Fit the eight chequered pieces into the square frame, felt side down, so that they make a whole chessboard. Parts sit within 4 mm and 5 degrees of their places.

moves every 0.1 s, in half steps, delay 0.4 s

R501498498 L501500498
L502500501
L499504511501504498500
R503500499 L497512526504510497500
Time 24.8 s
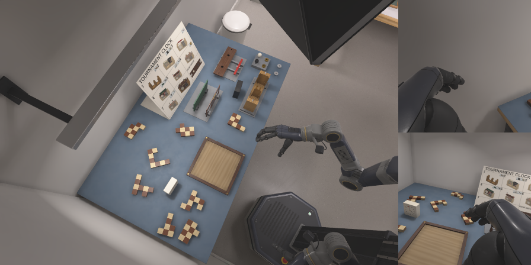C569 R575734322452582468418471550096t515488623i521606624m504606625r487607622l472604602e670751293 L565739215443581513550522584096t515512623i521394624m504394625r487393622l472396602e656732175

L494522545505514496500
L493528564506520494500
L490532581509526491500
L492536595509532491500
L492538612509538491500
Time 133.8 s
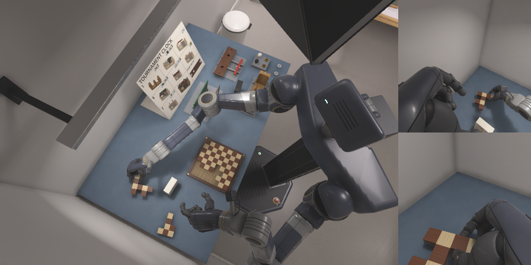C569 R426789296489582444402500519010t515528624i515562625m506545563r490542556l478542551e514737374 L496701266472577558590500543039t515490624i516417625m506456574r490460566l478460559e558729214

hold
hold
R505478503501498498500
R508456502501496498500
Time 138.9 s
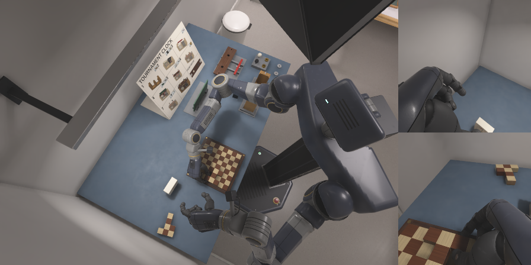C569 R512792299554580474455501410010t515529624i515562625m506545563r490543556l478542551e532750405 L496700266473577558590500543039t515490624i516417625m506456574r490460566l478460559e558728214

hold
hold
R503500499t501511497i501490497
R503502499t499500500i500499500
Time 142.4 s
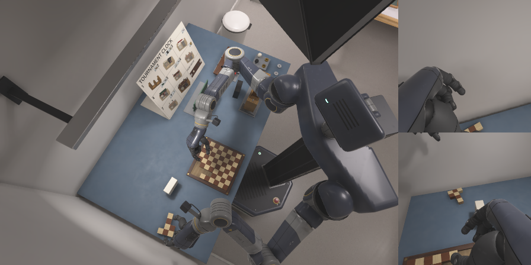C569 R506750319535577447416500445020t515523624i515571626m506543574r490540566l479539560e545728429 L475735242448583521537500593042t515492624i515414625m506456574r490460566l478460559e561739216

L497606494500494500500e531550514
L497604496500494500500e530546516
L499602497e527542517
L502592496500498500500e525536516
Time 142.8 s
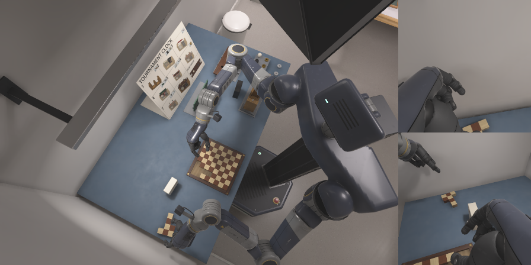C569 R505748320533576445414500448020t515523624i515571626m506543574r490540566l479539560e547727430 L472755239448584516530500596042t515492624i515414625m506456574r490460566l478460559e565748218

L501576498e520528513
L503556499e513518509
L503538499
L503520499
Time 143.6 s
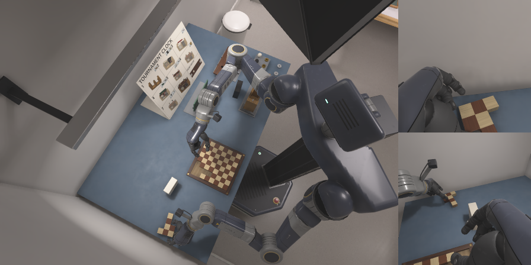C569 R505748320534576445415500448020t515523624i515571626m506543574r490540566l479539560e547727430 L471790238447584515526500596042t515492624i515414625m506456574r490460566l478460559e575763223

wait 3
L501498498
hold
L501498498
hold
hold
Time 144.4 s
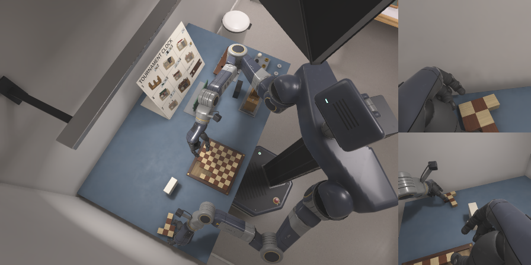C569 R505748320534576445415500448020t515523624i515571626m506543574r490540566l479539560e547727430 L471791238447584515526500596042t515492624i515414625m506456574r490460566l478460559e576763224

L501508498t500496500i500504500
L500520500t500495500i500505500
L502526501t500495500
L503524499t500496500i500505500
L503516499t500496500i500505500
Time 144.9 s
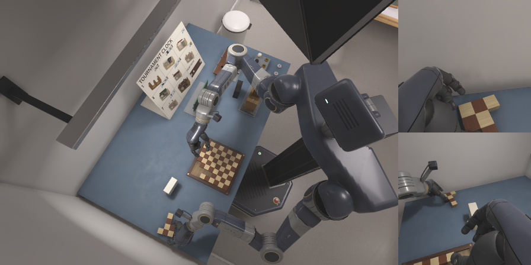C569 R505748320534576445415500448020t515523624i515571626m506543574r490540566l479539560e547727430 L471791238447584515526500596042t515492624i515414625m506456574r490460566l478460559e576763224

Li500505500
Lt500496500i500505500
Lt500498500i500503500
Lt501490499i501510498m500500498r500500498l501500499
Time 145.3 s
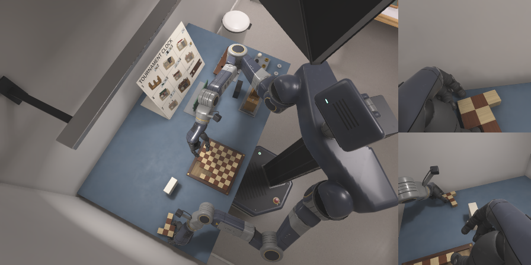C569 R505748320534576445415500448020t515523624i515571626m506543574r490540566l479539560e547727430 L471796238447584515526500596033t515486624i515421625m506456574r490460566l478460559e577765225

Lt501483497i502518496m500500497r500500497l501500497
Lt501480497i502520496m500500497
Lt501478496i502520496m500500497r500500497l501500497
L500490500m500500497r500500497
L500480500m500500497l500500498
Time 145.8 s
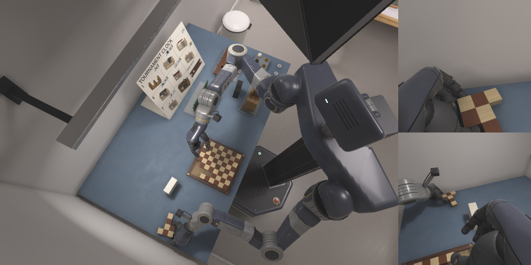C569 R505748320534576445415500448020t515523624i515571626m506543574r490540566l479539560e547727430 L471796238447584515526500596029t515484624i515425625m506456573r490460565l479460559e577765225

L503472499t502479496m500500497r500500497l500500498
L503468499e491486491
L503472499m500500497r500499497l500499498
L503482499
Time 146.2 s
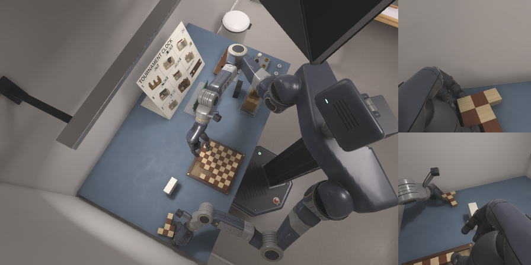C569 R505748320534576445415500448020t515523624i515571626m506543574r490540566l479539560e547727430 L471795238447584515526500596028t515483624i514425625m506456569r490460561l479460555e576765225

L502490501m500500497l500499498
hold
Lm500499498r500499499l500499499
hold
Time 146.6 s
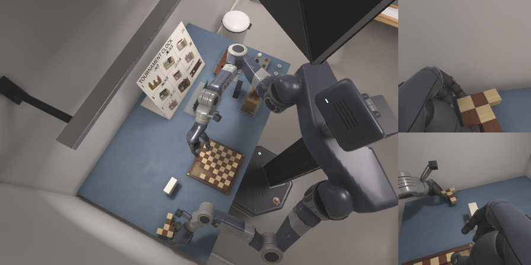C569 R505748320534576445415500448020t515523624i515571626m506543574r490540566l479539560e547727430 L471790238447584515526500596028t515483624i514425625m506456566r490460558l479460553e575763223

L503496499
L507484508499506502500r500499499
L512470520499516502500
L525468538500532500500
L536472551502546501500e537502477
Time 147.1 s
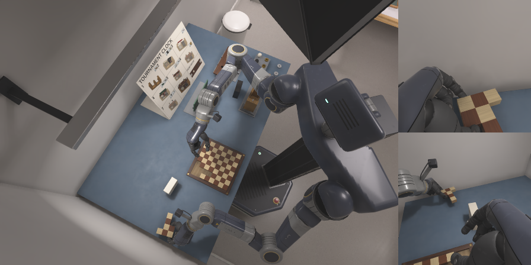C569 R505748320534576445415500448020t515523624i515571626m506543574r490540566l479539560e547727430 L471789238447584515526500596028t515483624i514425625m506455563r490459557l478458551e575763223

L547480560502554501500e548504474
L554486563502558501500e552506476
L558492565502558501500e554504477
L561494565502558501500e547496476
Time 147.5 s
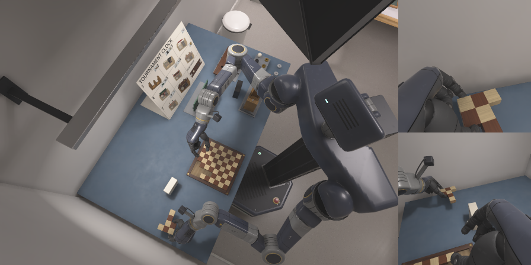C569 R505748320534576445415500448020t515523624i515571626m506543574r490540566l479539560e547727430 L475783244450583523543500590028t515483624i514425625m506455563r490458556l478458551e580763220

L558496565502560501500e539488474
L555498566501560498500e526480473
L549498570501560498500e510472473
L541500572503560499500e492468473
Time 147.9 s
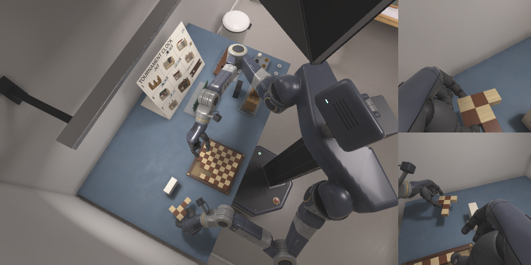C569 R505748320534576445415500448020t515523624i515571626m506543574r490540566l479539560e547727430 L487781259464583543576500565028t515483624i514425625m506455563r490458556l478458551e592764215

L532502576503560499500e470466479
L520506581503560499500e451468490
L504508586502558501500e428470507
L490512590500556500500
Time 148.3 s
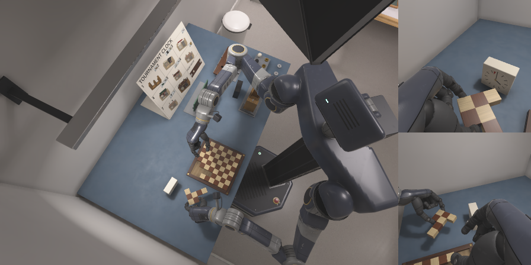C569 R505748320534576445415500448020t515523624i515571626m506543574r490540566l479539560e547727430 L499780274486583554597500525028t515483624i514425625m506455563r490458556l478458551e594759209

L480516583500550500500
L476522569503540499500
L482526542503524499500
L491526520500510500500
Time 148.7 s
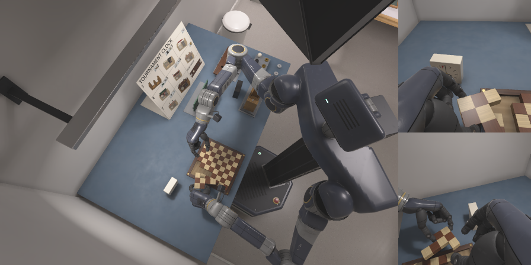C569 R505748320534576445415500448020t515523624i515571626m506543574r490540566l479539560e547727430 L502782292511582556598500481028t515483624i514425625m506455563r490458556l478458551e580752210

L499520506
L502512501
hold
L501500498
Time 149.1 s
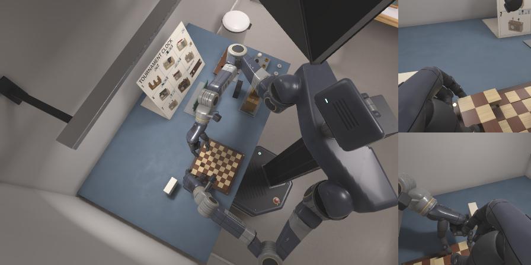C569 R505748320534576445415500448020t515523624i515571626m506543574r490540566l479539560e547727430 L498788305526582551590499457028t515483624i514425625m506455563r490458556l478458551e569753218

Lt500479496r499499500
hold
R503498499
L503500499502500501500
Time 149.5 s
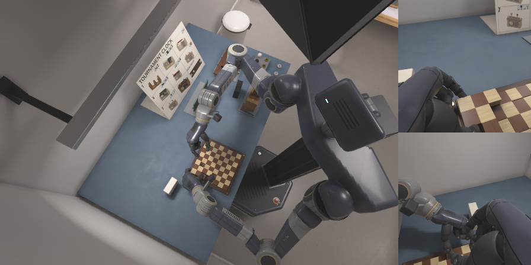C569 R505748320534576445415500448020t515523624i515571626m506543574r490540566l479539560e547727430 L498790305526582551590499456028t515483624i514425625m506455563r490458556l478458551e570753218

hold
L503504499
L503508499t503479496
hold
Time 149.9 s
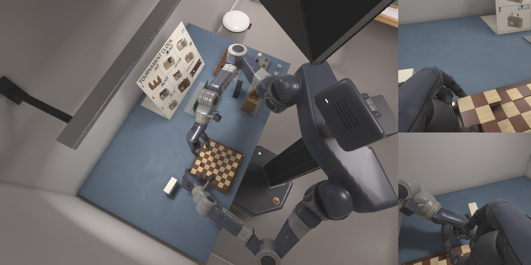C569 R505748320534576445415500448020t515523624i515571626m506543574r490540566l479539560e547727430 L498790305526582551590499456028t513483624i514425625m506455563r490457556l478458551e570754218

L503504499
Le496496498
hold
hold
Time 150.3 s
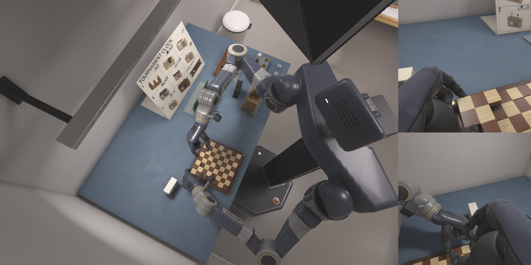C569 R505748320534576445415500448020t515523624i515571626m506543574r490540566l479539560e547727430 L498791305526582552590499456028t514483624i514425625m506455563r490457556l478458551e570755219

hold
Lt501490499i502511499
L502500501t501500500i500501500
Lt500502500i500499500
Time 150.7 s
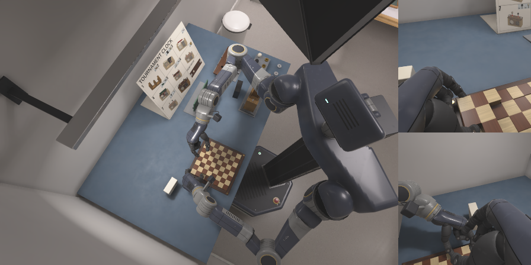C569 R505748320534576445415500448020t515523624i515571626m506543574r490540566l479539560e547727430 L498792305526582552590499456028t515483624i514425625m506455563r490457556l478458551e570754218

Lt500503500i500498500
Lt499503500i500497500
Lt499506500i500493500m500501503r500501502l500501501
Lt499506500i500494500m500501506r500500504l500500503
Lt499506500i500497500m500500507r500501504l500501503
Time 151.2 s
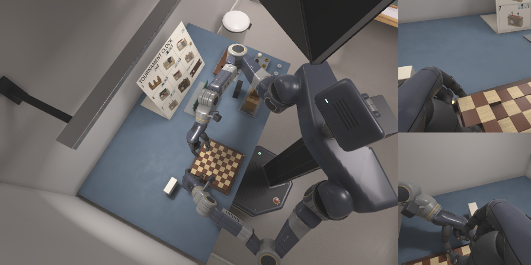C569 R505748320534576445415500448020t515523624i515571626m506543574r490540566l479539560e547727430 L498792305526582552590499456031t515485624i514423626m506455563r490457556l478458551e570754218

Li501500500m500500506r501503504l501502506
Lm500500505r500502504
Lm500500504r500502504l500500503
Lr500500502l500500502
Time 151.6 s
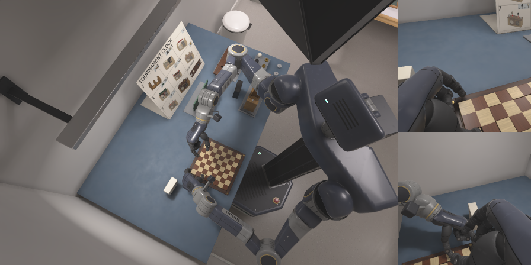C569 R505748320534576445415500448020t515523624i515571626m506543574r490540566l479539560e547727430 L498792305526582552590499456038t515490624i514417626m506456567r490458559l478459553e570754218

Lr500500502
Lt499500500
L503496499r500499502
L503488499t500499500
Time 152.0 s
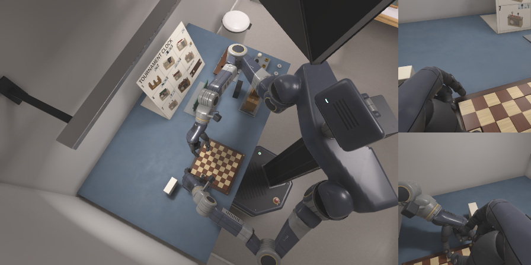C569 R505748320534576445415500448020t515523624i515571626m506543574r490540566l479539560e547727430 L498792305526582552590499456041t515492624i515417626m506456573r490460563l478461558e570754218

L501478498t500498500
L501470498
L503470499
L502474501t500499500
L506476497
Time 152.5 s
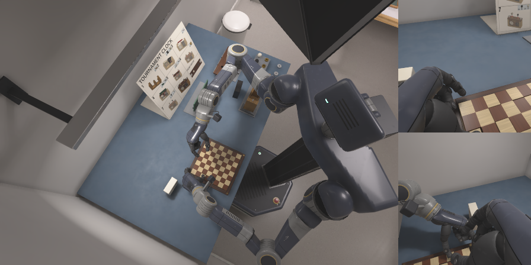C569 R505748320534576445415500448020t515523624i515571626m506543574r490540566l479539560e547727430 L498790305525582552590499457041t515492624i515417626m506456574r490460566l478461559e570754218

L514472491
L524462481e512484477
L535452473e522480468
L545446467e530482466
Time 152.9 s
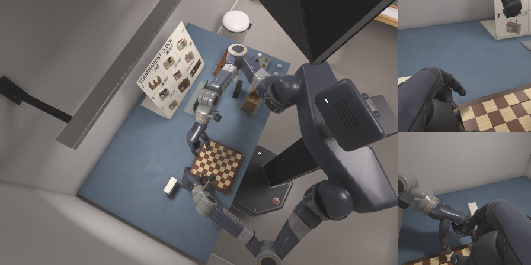C569 R505748320534576445415500448020t515523624i515571626m506543574r490540566l479539560e547727430 L498784305525582552590500456039t515490624i515417626m506456574r490459566l478461559e569751217

L549440463e537482465
L553440461e540480465
L554440459500502500500
L551444460
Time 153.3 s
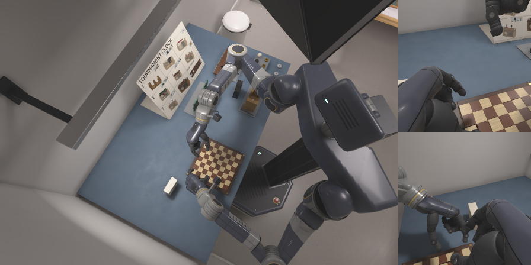C569 R505748320534576445415500448020t515523624i515571626m506543574r490540566l479539560e547727430 L504776301525582552590500457039t515490624i515417626m506456574r490459566l478461559e572748212

L549448465
L541458470
L531470476
L519482485
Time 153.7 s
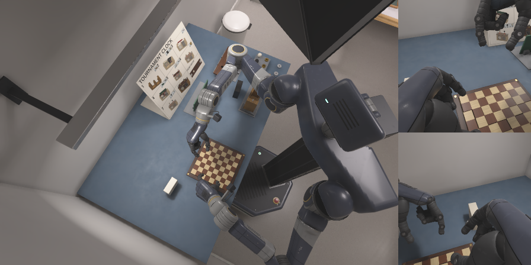C569 R505748320534576445415500448020t515523624i515571626m506543574r490540566l479539560e547727430 L516761291525582552590500457039t515490624i515417626m506456574r490459566l478461559e583744203

L509492496
hold
hold
hold
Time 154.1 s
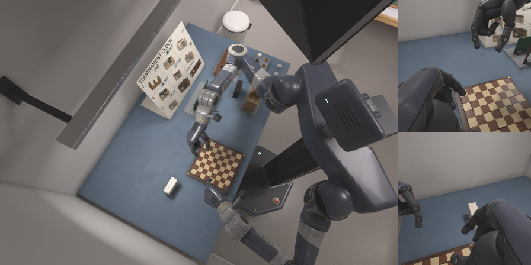C569 R505748320534576445415500448020t515523624i515571626m506543574r490540566l479539560e547727430 L523754286525582552590500456039t515490624i515417626m506456574r490459566l478461559e589742200

hold
hold
hold
hold
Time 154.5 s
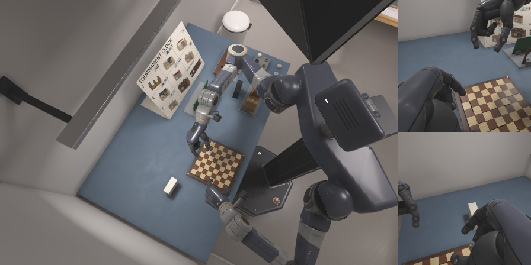C569 R505748320534576445415500448020t515523624i515571626m506543574r490540566l479539560e547727430 L523754286525582552590500456039t515490624i515417626m506456574r490459566l478461559e589742200

hold
hold
hold
hold
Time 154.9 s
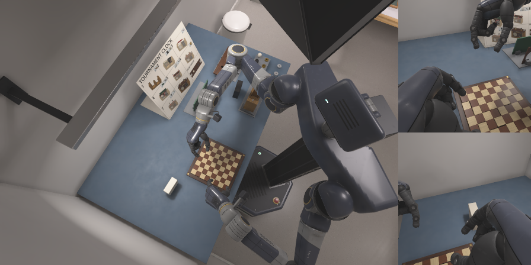C569 R505748320534576445415500448020t515523624i515571626m506543574r490540566l479539560e547727430 L523754286525582552590500456039t515490624i515417626m506456574r490459566l478461559e589742200

hold
hold
hold
hold
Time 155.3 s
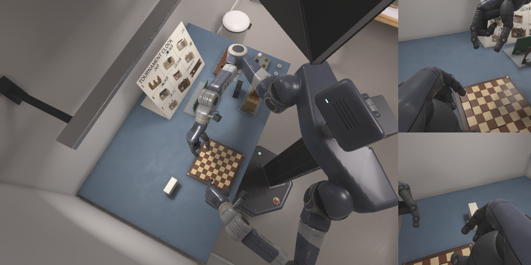C569 R505748320534576445415500448020t515523624i515571626m506543574r490540566l479539560e547727430 L523754286525582552590500456039t515490624i515417626m506456574r490459566l478461559e589742200

done
